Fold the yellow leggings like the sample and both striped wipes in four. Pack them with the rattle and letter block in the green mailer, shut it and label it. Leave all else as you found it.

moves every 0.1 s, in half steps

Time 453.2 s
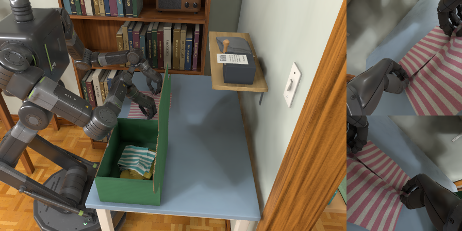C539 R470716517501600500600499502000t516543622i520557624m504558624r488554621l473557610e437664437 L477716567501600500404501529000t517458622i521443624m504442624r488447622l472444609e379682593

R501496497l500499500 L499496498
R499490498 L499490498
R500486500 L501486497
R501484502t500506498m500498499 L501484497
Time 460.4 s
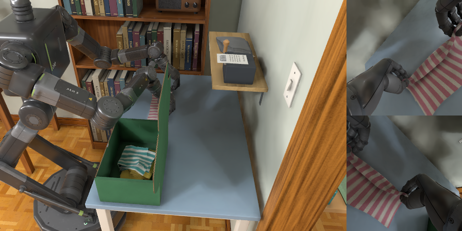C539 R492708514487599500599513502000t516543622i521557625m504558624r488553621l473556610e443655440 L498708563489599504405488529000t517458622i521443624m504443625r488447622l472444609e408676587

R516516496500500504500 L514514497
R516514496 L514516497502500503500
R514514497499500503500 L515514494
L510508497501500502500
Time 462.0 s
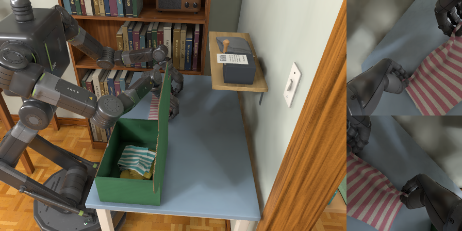C539 R496712513484599500599516502000t516543622i521557625m504558624r488553621l473556610e443655442 L502712563486599505405485529000t517458622i521443624m504443625r488447622l472444609e412675584

R503504498 L506504499501500506500
R506506499 L510506497502500508500
R505508497 L509508495504500507500
R505506497 L509506495504500507500
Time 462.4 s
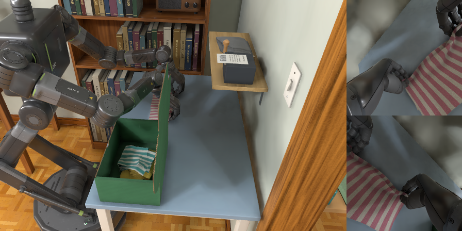C539 R497714513484599500599516502000t516543622i521557625m504558624r488553621l473556610e443655443 L504713562481598506406480528000t517458622i521443624m504443625r488447622l472444609e416673583

R505506497 L507506496502500508500
R504502500 L510502497502500508500
R506500499 L510500497501500506500
R505498497 L511498496503500505500
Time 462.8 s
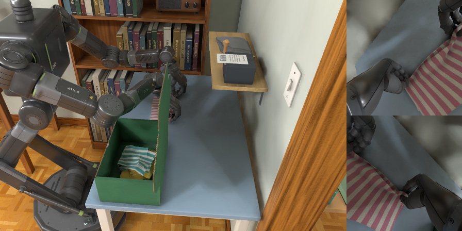C539 R498715513484599499599516502000t516543622i521557625m504558624r488553621l473556610e443655443 L505715562476597507407475528000t517458622i521443624m504443625r488447622l472444609e420671581

R505498497 L511500496503500505500
R505500497 L511498496503500505500
R505500497 L512498498501500506500
R505500497 L512498498
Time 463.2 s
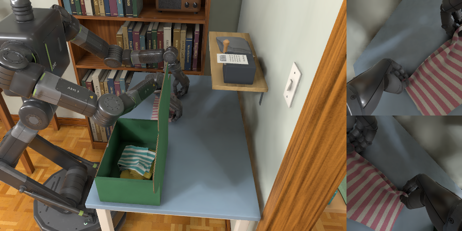C539 R500715513484599500599516502000t516543622i521557625m504558624r488553621l473556610e443655444 L508715562472596509408471528000t517458622i521443624m504443625r488447622l472444609e424669578

R505498497 L511498496502500503500
R507498496 L510498497503500505500
R505498497 L510498497503500505500
R503498498 L505498497
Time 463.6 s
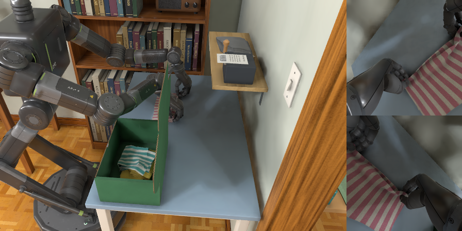C539 R502715513484599499599516502000t516543622i521557625m504558624r488553621l473556610e443654445 L510715562469594510410467527000t517458622i521443624m504443625r488447622l472444609e428666576

L501498497501500502500
hold
hold
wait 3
R496498498
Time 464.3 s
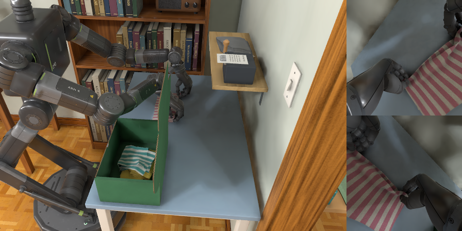C539 R502715513484599500599516502000t516543622i521557625m504558624r488553621l473556610e443654445 L511715561468594510410466527000t517458622i521443624m504443625r488447622l472444609e428666576

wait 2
Rl500499500
hold
R497496499 L497496499499500498500
R494486501 L492486502499500494500
R491476505 L485474506496500489500
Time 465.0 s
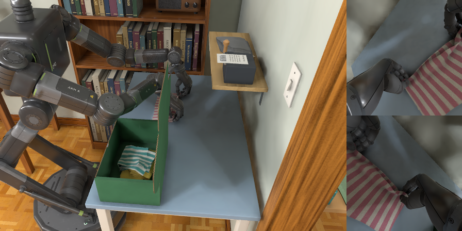C539 R501715513484599500599516502000t516543622i521557625m504558624r488553621l473555610e443654444 L511714562469595509409468527000t517458622i521443624m504443625r488447622l472444609e427667577

R490470506501500497500 L480468509496502484500
R488468507 L479468512496502484500
R488468507501500497500e509488495 L480468509496502484500
R490468506501500497500 L480468509494500485500
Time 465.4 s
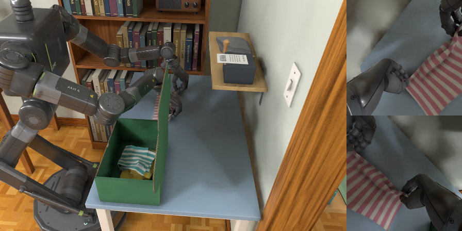C539 R499709515486599500599514502000t516543622i521557625m504558624r488553621l473555610e444653443 L507709564480598507407479529000t517458622i521443624m504443625r488447622l472444609e420670582

R490468506 L481468511494500485500
R488468507499500498500 L481468511497502486500
R486466508500500496500 L483466510498502488500
R486466508500500493500 L483466507498500492500
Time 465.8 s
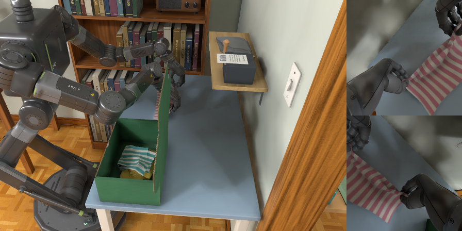C539 R497703516488599500599512502000t516543622i521557625m504558624r488553621l473555610e445651443 L504703566490599504405489530000t517458622i521443624m504443625r488447622l472444609e414672587

R487466505500500493500 L485466506497500495500
R488466507499500494500 L486466508497500495500
R486466508500500496500 L486466508499500494500
R484468509501500495500 L486466508499500494500
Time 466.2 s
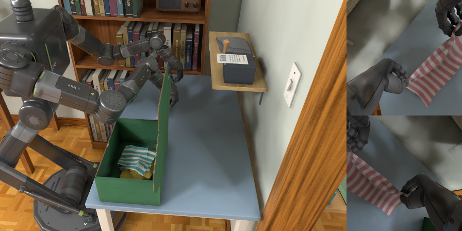C539 R495697518492600500600508502000t516543622i521557625m504558624r488553621l473555610e446650443 L502697568494600502405493530000t517458622i521443624m504443625r488447622l472444609e411672590

R485468506500500493500 L485466506499500494500
R487466505500500493500 L485466506497500495500
R490468503500500496500 L489468504498500497500
R495468503501500497500 L495470503498500497500
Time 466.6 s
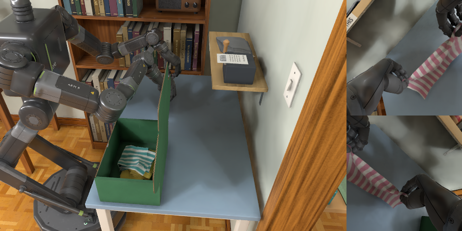C539 R493691519497600500600503502000t516543622i521557625m504558624r488553621l473555610e446649443 L500691569498600501405497530000t517458622i521443624m504443625r488447622l472444609e409672592

R496470500501500497500 L498470501
R496470500500500496500e507484500 L497470499500500496500
R496472500e507482500 L496470500
R496474500500500496500 L494474501
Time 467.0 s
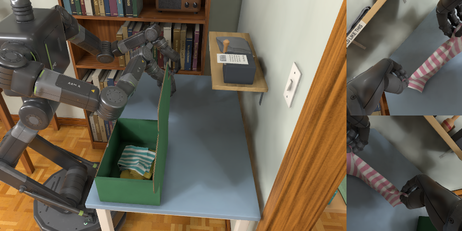C539 R493685520499600500600501502000t516543622i521557625m504558624r488553621l473555610e448646443 L499685570500600500405500530000t517458622i521443624m504443625r488447622l472444609e409671594

R493488500 L491488500499500498500
R490506499 L490504499
R487518501 L488516500499500498500
R487520501501500497500 L488520500
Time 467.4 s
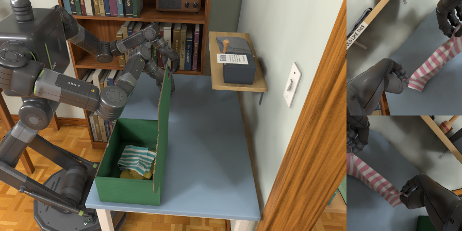C539 R492686520500600500600500502000t516543622i521557625m504558624r488553621l473555610e447646442 L498685570501600500405501530000t517458622i521443624m504443625r488447622l472444609e407671594

R487520501 L487520501501500497500
R486518499 L487518501501500497500e479516496
R484516500499500498500 L485514502
R481512499501500497500 L481512499499500498500
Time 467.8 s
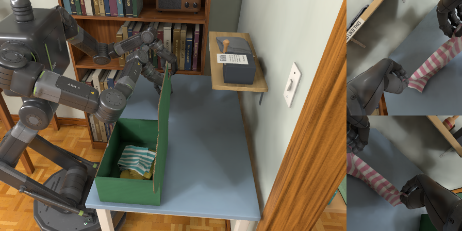C539 R489690521502600500600498502000t516543622i521557625m504558624r488553621l473555610e446649442 L496690570502600500405502530000t517458622i521443624m504443625r488447622l472444609e403674594

R482510501501500497500 L480510502498500497500
R479510500501500497500 L479510500
R479510500 L480510502
R479510500501500497500 L480510502501500497500
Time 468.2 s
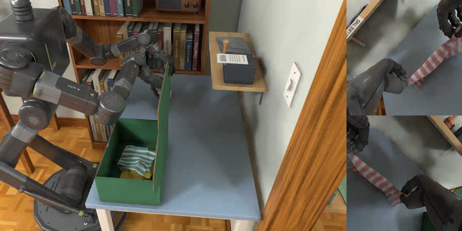C539 R485692521503600500600497502000t516543622i521557625m504558624r488553621l473555610e445651442 L492692571504600499405504530000t517458622i521443624m504443625r488447622l472444609e398676595

R480510502 L480512502
R480512502499500498500 L479510500498500497500
R479512500498500497500 L482512501
R481514499500500496500 L482514501499500498500
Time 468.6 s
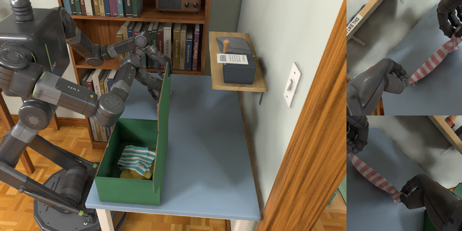C539 R482695522505600500600495502000t516543622i521557625m504558624r488553621l473555610e444654442 L489695572506600498405506530000t517458622i521443624m504443625r488447622l472444609e393677595

R482514501 L482514501501500497500
R484514500501500497500 L481514499500500496500
R482514501e497504502 L482514501
R482516501501500497500 L482514501498500497500
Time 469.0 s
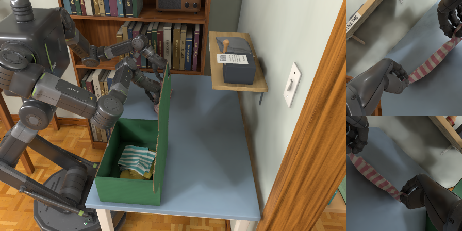C539 R479698522507600500600493502000t516543622i521557625m504558624r488553621l473555610e442656442 L485698572508600498405508530000t517458622i521443624m504443625r488447622l472444609e388678596

R482514501501500497500 L482514501
R482516501500500496500 L482514501499500498500
R482514501 L484514500501500497500
R482514501501500497500 L484514500500500496500
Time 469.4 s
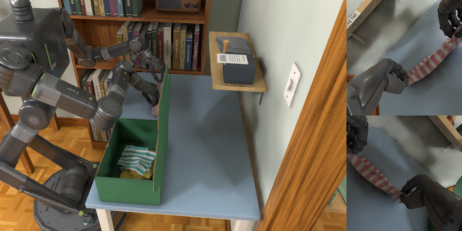C539 R476701523510600500600490502000t516543622i521557625m504558624r488553621l473555610e441657442 L482701572510599497405510530000t517458622i521443624m504443625r488447622l472444609e383679596

R482516501501500497500 L484516500
R484516500 L482516501
R484516500501500497500 L484516500499500498500
R484516500 L485516502
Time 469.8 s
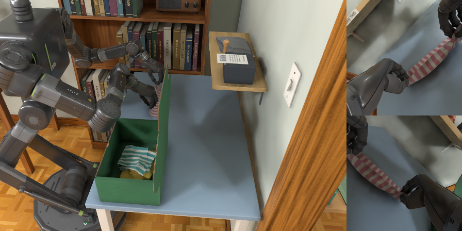C539 R473705523511599500599489502000t516543622i521557625m504558624r488553621l473555610e439660442 L479705573512599497405512530000t517458622i521443624m504443625r488447622l472444609e378680595

R484518500 L485518502499500498500
R485516502499500498500 L485516502
R485516502 L484516500501500497500
R485516502501500497500 L486514499
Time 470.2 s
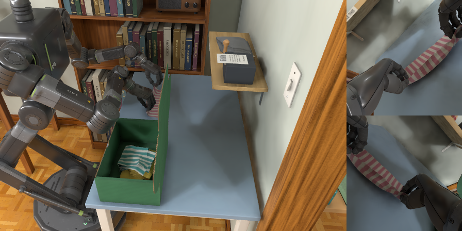C539 R470708523512599500599488502000t516543622i521557625m504558624r488553621l473555610e438662443 L476708573513599496406513530000t517458622i521443624m504443625r488447622l472444609e373680595

R484516500501500497500 L484518500499500498500
R486516499e498504504 L487516501499500498500
R487514501 L487516501
R487512501 L487512501
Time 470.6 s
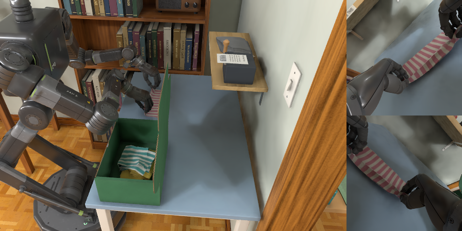C539 R467712524514599500599486502000t516543622i521557625m504558624r488553621l473555610e437663443 L474712574514599496406515530000t517458622i521443624m504443625r488447622l472444609e369681594

R487512501 L487510501
R488510500 L488510500
R493506500 L493506500
hold
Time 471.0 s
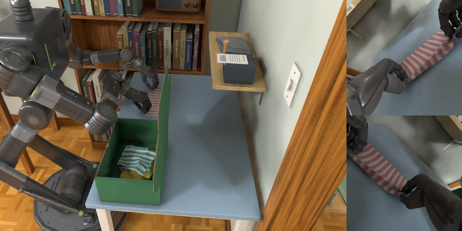C539 R465714524514599500599486502000t516543622i521557625m504558624r488553621l473555610e436665444 L471714574514599496406515530000t517458622i521443624m504443625r488447622l472444609e366681594

Rm500498500
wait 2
Rt501507498i500495498m500498499
hold
R503502498 L501500497
Ri500494498r500499500
hold
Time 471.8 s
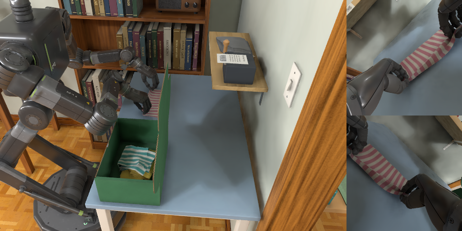C539 R465714524514599500599486502000t516543623i521557625m504557624r488553621l473555610e436665444 L471714574514599496406515530000t517458622i521443624m504443625r488447622l472444609e366681594

hold
R495500499 L496500500
R488500500 L491500500
R487500501 L487498501
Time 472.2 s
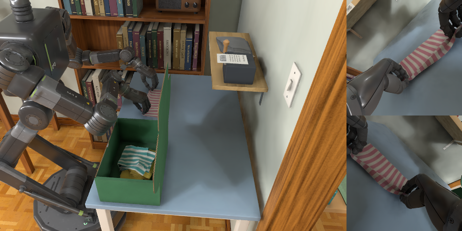C539 R464714524513599500599487502000t516543623i521557625m504557625r488553621l473555610e435665444 L471715574514599496406515530000t517458622i521443624m504443625r488447622l472444609e366681594

R487498501 L487498501
R487498501 L487498501
R487498501 L487498501
R487500501 L487498501
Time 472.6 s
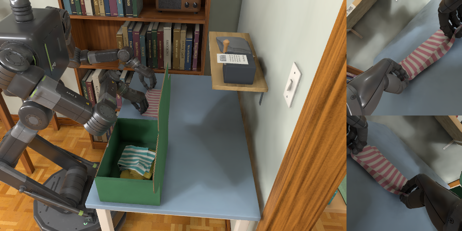C539 R461714525514599500599486502000t516543623i521557625m504557625r488553621l473555610e435666444 L468715575514599496406515530000t517458622i521443624m504443625r488447622l472444609e363680595

R487500501 L487500501
R487500501 L487498501
R488498500 L487498501
R488498500 L487500501
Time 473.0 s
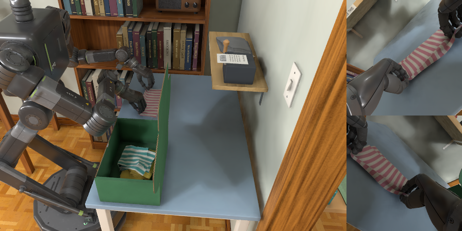C539 R458714525514599500599486502000t516543623i521557625m504557625r488553621l473555610e434667445 L465715575514599496406515530000t517458622i521443624m504443625r488447622l472444609e360679595

R488498500 L488500500
R491500500 L493498500
hold
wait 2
R499498498t500504498i499496499m500499500r500502500l499502500 L499498498t500497499i499504499m500499500r500498500l500499500
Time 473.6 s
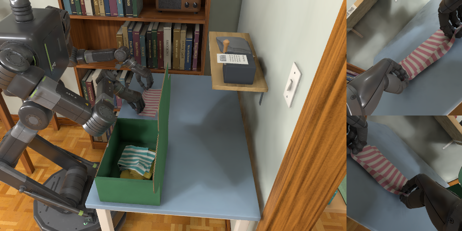C539 R457715525513599500599487502000t516543623i521557625m504557625r488553621l473555610e433667445 L464715575514599496406515530000t517458622i521443624m504443625r488447622l472444609e358679595

R496496498501500502500t499494500i500504500m500506500r500510501l499507500 L497498499501500502500t499507501i500495501m500493501r500490501l499492501
R495496499499500503500t499482502i500513501m500513501r500514500l498515500 L496498500502500503500t499518502i500487501m500486501r500487500l499487501
R495498499500500504500t499478502i500516501m500515501r500517500l500517500 L496496500502500503500t499521502i500484501m500486500r500484500l500485500
R496498500500500504500r500512500 L496496500500500504500m500491500r500488500
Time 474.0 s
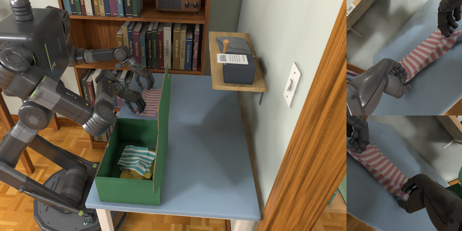C539 R456714525512599500599488502026t515528624i521568626m504569625r488567622l471569610e433668445 L463714576512599497406513530026t515473624i521432625m504431625r488434622l471432610e358678596

R496498498500500504500t500492500r500507500l501507499 L496496500500500504500l501492499
R496496498 L496498500502500503500
R496498498499500503500 L496498498502500503500
R495498499500500504500 L496498498
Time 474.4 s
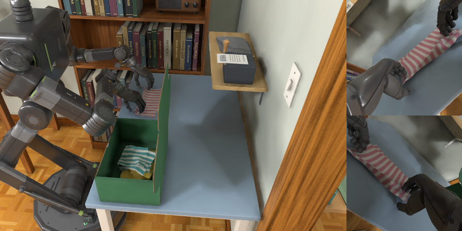C539 R455714525510600500600490502038t515520624i521573626m504573626r487574622l472576609e433668445 L462714576510599497405510530038t515480624i521427626m504427625r488427622l472424609e359678596

L497496499502500503500
R496496500500500504500 L496496500502500503500
R495496499 L496496500500500504500
R495496499500500504500e504494502 L496498500500500504500
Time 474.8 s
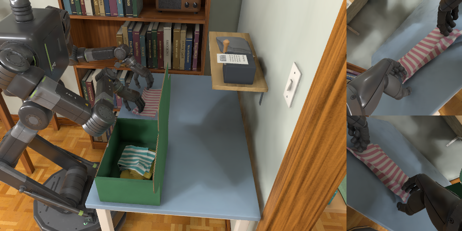C539 R454714525507600500600493502038t515520624i521573626m504573626r487574622l472576609e433668445 L460714576507600498405507530038t515480624i521427626m504427625r488427622l472424609e359678597

R496496498t500498500i500502499m500502499r500502500l500502500 L496496500t500502500i500498500m500497500r500497500l500498500e501502497
R499486498t500497500i500504499m500503499r500504500l500503500 L496486498501500502500t500503500i500496500m500496500r500496500l500497500
R496476498t500497500i500503500m500503500 L496476498t500503500
R499468498 L497468499
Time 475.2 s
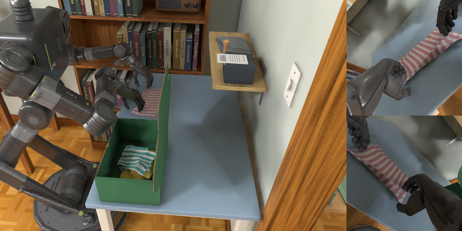C539 R453711525506600500600494502044t515518624i521577625m504576625r487577622l472579609e434667445 L460711576506600498405506530044t515482624i521423626m504423625r488423622l472421609e359677597

R499468498 L498468501
R499468498 L498468501
R496472498 L497470499
R497480499 L499480498
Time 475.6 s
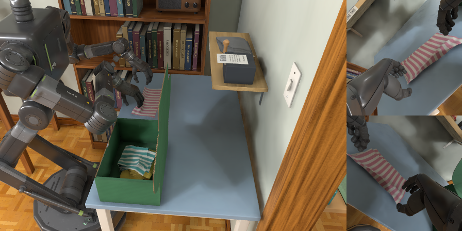C539 R452705525506600500600494502045t515517624i521577626m504577625r487577622l472579609e435665446 L459705577506600498405506530045t515483624i521423626m504423625r488423622l472421609e360676599

R499492498
hold
hold
R506492503501486502500t500495500i500505500m500505500r500505500l501504500 L512480505499502494500t500503500i500498500m500497500r500497500l500497500
R512486509501472502500e520476486 L523462512497506490500
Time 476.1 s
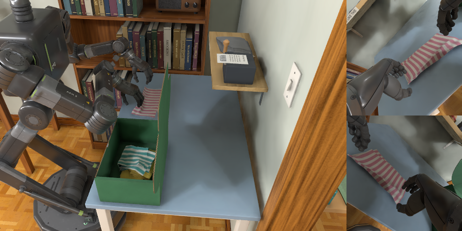C539 R453704526505600500600495505047t515516624i521578626m504578625r487579622l472580609e435665445 L460704577507600498405508531046t515483624i521423626m504422625r488422622l472420609e360676600

R517480513500464500500 L532452519495506487500i500498500m500498500
R515482514498464501500t500498500l500502500 L532454519495506487500
R515482514501464502500 L530454520496506484500
R515482514501464502500 L528454516496508484500
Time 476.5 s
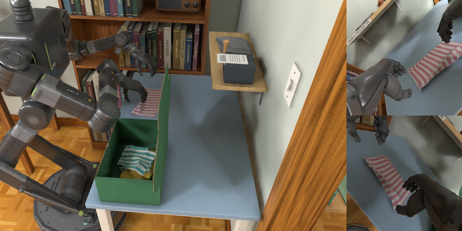C539 R456701529504600501596496529054t515512624i521581626m504582625r487582622l473584609e440659442 L466695581516598494408517534050t515486624i521421626m504421625r487420622l472418609e363673604

R516482512500464500500 L531454517494506485500
R516480512500464500500 L530452515494506485500
R515482514501464502500e519470485 L530452508493504483500
R515484514501464502500i500501500m500501500l500501500e518468487 L531450501494502481500
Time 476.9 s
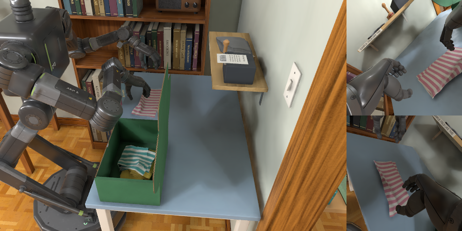C539 R459698532503600502586496552055t515512624i521581626m504582625r487582622l473584609e443654438 L472686584526596489412529537050t515486624i521421626m504421625r487420622l472418609e366671606

R514494517500464500500 L529450495494502481500
R515504519500464500500 L529448495491502480500
R516512521500464500500 L529448495491502480500e520512491
R517514522501464502500 L529452495491502480500
